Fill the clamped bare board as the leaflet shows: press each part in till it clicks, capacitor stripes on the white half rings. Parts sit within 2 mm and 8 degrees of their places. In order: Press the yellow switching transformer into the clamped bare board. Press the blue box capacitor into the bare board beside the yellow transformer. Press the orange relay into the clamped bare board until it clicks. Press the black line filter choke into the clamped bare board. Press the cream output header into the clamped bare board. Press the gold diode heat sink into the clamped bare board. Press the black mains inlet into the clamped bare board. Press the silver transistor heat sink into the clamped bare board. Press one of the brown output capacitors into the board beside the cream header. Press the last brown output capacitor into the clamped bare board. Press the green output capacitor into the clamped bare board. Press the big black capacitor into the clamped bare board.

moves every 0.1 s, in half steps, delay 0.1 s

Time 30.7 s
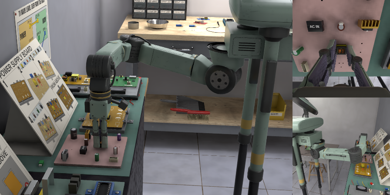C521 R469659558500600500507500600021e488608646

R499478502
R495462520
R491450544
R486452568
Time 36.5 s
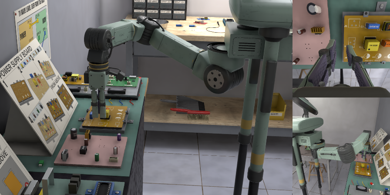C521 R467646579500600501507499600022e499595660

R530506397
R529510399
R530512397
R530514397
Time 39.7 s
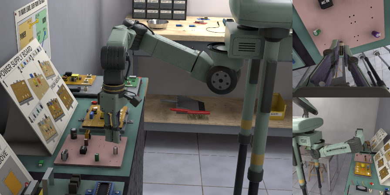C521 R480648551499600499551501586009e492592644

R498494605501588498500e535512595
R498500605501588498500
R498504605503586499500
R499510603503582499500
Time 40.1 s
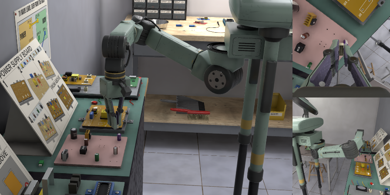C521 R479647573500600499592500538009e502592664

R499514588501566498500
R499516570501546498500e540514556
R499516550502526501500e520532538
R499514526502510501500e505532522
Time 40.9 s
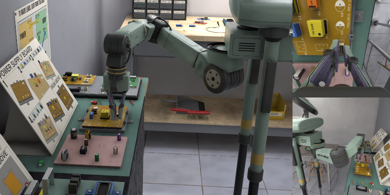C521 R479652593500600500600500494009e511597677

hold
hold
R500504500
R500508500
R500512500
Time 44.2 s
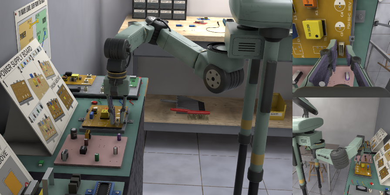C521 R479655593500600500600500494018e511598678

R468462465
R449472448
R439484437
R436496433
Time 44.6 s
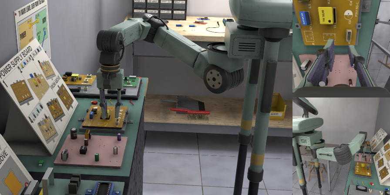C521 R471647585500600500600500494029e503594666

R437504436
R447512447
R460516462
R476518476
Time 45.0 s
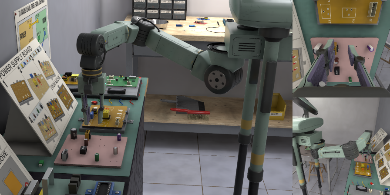C521 R459648572501600501600499494029e495595653

R489516491
R497508497
hold
hold
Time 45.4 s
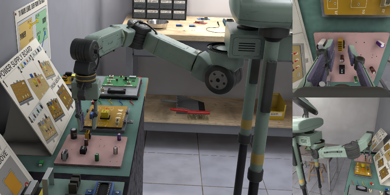C521 R457651570500600500600500494029e494596652

hold
R500508500
R499518502
R499528502
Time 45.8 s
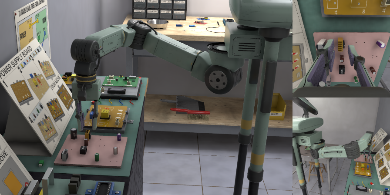C521 R457652570500600500600500494029e494597652

R500530500
R500526500
R500518500
R500508500
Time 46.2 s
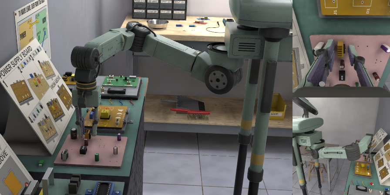C521 R457657570500600500600500494029e493599653

R500504500500500500479
hold
hold
hold
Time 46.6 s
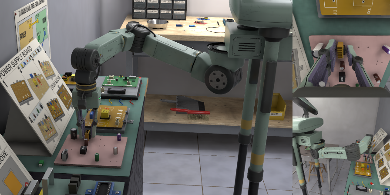C521 R457658570500600500600500494016e493600653

hold
hold
hold
R500490500
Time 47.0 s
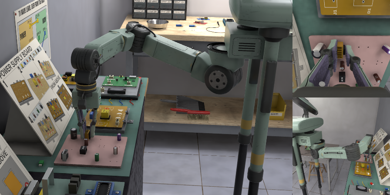C521 R457658570500600500600500494016e493600653

R500478500500494500500
R504462506500472500500
R507452514500444500500
R510452527500424500500
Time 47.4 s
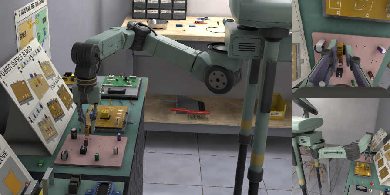C521 R457651572500600500599500515016e494598654

R515462535501416498500
R518472541501410498500
R520480542500410500500
R520486547500410500500
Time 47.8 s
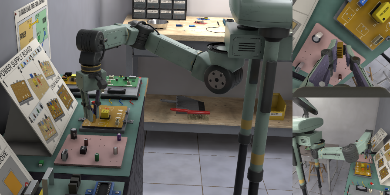C521 R461644580499600500571501571016e498600661

R520492549501414498500e527498541
R520500549501416498500e529498542
R521506545500422500500e526512540
R515514533500446500500e519514531
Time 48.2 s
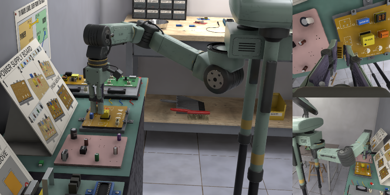C521 R465644590499600500518501598016e503601670

R509516519501474498500e514500517
R504510506e506494505
hold
hold
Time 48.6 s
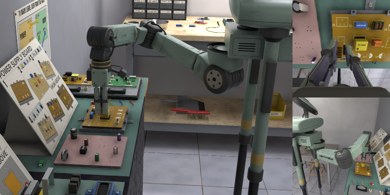C521 R466646592500600500507500600016e505601673

hold
R500510500
R500522500
R500532500
R500532500
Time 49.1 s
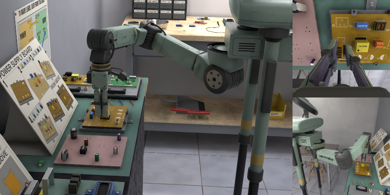C521 R466650592500600500507500600016e505603673

R500526500
R500516500
R500512500
R500512500
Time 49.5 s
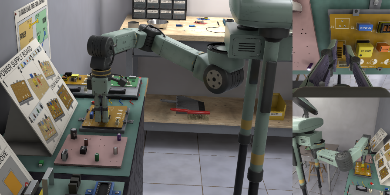C521 R466654592500600500507500600016e504605673

R500512500
R500516500
hold
R500512500
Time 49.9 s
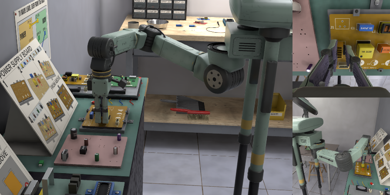C521 R466655592500600500507500600016e504605674

R500506500
R500498500
R500496500
hold
hold
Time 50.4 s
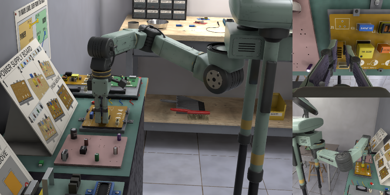C521 R466655592500600500507500600016e505605674

R500500500500500500500
hold
hold
hold
R500500500500500500510
R500500500500500500509
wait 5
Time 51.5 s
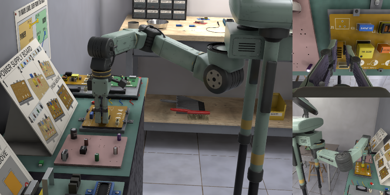C521 R466655592500600500507500600022e505605674

hold
R500494500
R500480500
R497468492500508500513
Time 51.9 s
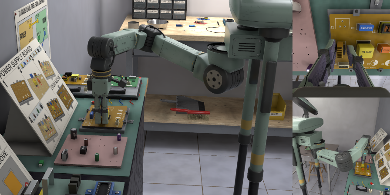C521 R466654592500600500507500600025e505605673

R494462475500528500500
R491464458500552500500
R489478453500576500500
R489490453501594498500
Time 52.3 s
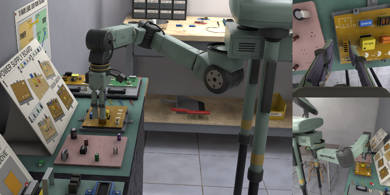C521 R465646586500600500533500595038e502598667

R488496455500600500500
R490498456500600500500
R490498454500600500500e481490460
R490500456500598500500e479500460
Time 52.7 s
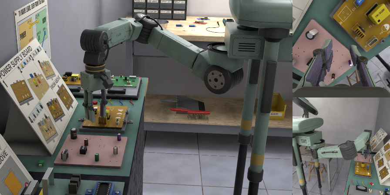C521 R463645577500600500587499549038e498592658

R488502455499600502500e482496459
R490502456499600502500e479504460
R490502454500602500500e482500459
R490506456500600500500e482504459
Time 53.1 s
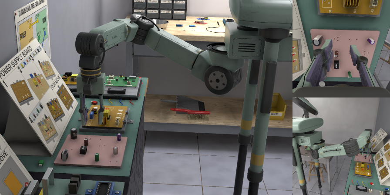C521 R460646567500600500598500478038e494592649

R488506455500600500500e482508459
R490506456499600502500e485500460
R490508456501600503500e490494460
R490512456500598500500e483512459
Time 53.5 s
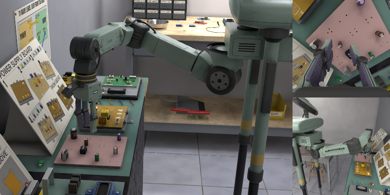C521 R458647557500600500557500418038e491592640

R490518454500594500500e484516458
R490524460500578500500
R494524471499550502500
R498520486499522502500
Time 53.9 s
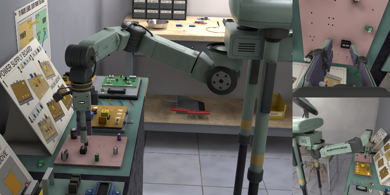C521 R456651549501600500504500400038e489594633

hold
R500504500500502500500
R500500500500500500500
hold
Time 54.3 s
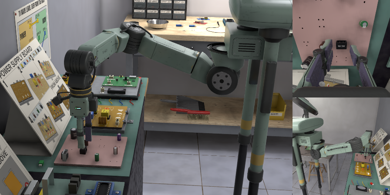C521 R456653547500600500493500400038e488595632

R500504500
R500516500
R500526500
R500528500
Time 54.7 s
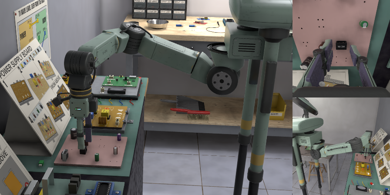C521 R456655547500600500494500400038e488596632

R500520500
R500512500
R500506500500500500478
hold
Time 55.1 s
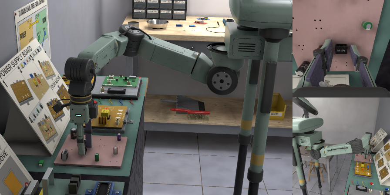C521 R456659547500600500494500400038e487597632

hold
hold
hold
hold
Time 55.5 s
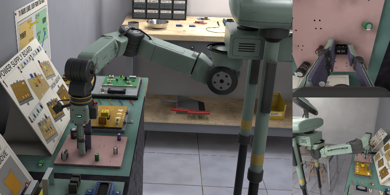C521 R456659547500600500494500400025e487597632

R500494500
R499482502
R499468506500488500500
R500454515500458500500
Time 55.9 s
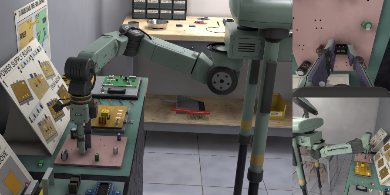C521 R456657547500600500495500400025e488596632

R500448524500432500500
R498454532500416500500
R498466539500406500500
R497476545500402500500
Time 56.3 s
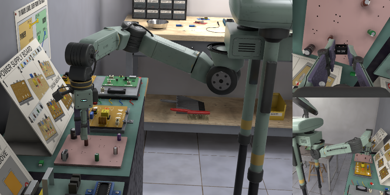C521 R456647553500600500544500410025e489595638

R497480549501400498500
R497486549501400498500
R497490549500402500500
R496492551500400500500
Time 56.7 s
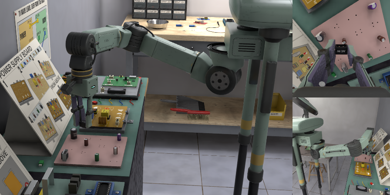C521 R455643563500600500592500462025e491598646

R498494552500400500500
R499498550500402500500e517496539
R498502552502404501500
R498502552502402501500e517506539
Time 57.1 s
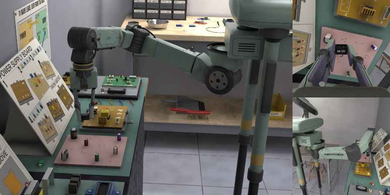C521 R454642574500600500595500533025e494600655

R496506551501400498500e520500538
R496510551501400498500e520502538
R498512552500404500500e522502539
R498520552500410500500e526500540
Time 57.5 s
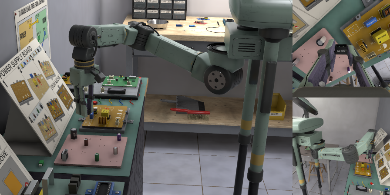C521 R454644585500600500549500587025e498601663

R496522547500426500500
R498524532501456498500
R500520515501482498500
R499512506
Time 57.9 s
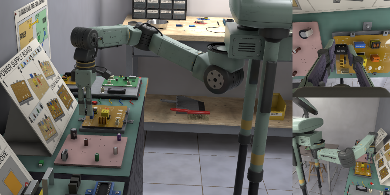C521 R454648593501600500508500600025e501603668

hold
hold
R501498498499500502500
hold
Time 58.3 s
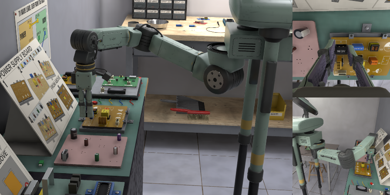C521 R453649594500600500507500600025e501603669

R500500500
R500504500
R500510500
R501518498
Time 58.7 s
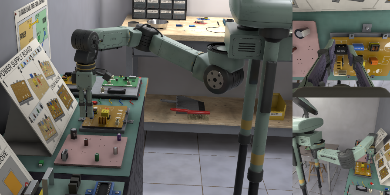C521 R453650594500600500506500600025e501604669

R501522498
R500522500
R500518500
R502514501
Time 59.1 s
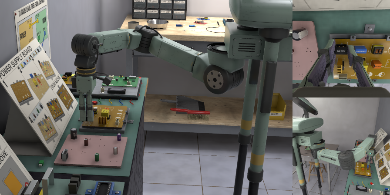C521 R454654593500600500506500600025e501606669

R500512500
R500512500
R500512500
R500514500
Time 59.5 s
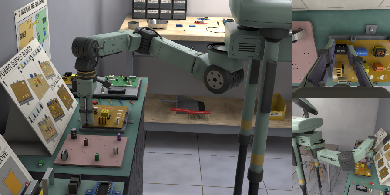C521 R454656593500600500506500600025e501607670

hold
R500510500
R500502500
R500496500
R500494500
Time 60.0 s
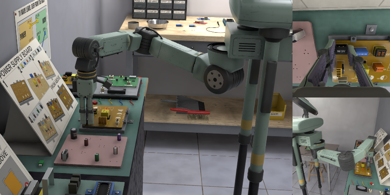C521 R454656594500600500506500600025e501607670

hold
hold
R500500500
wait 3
R500500500500500500510
R500500500500500500505
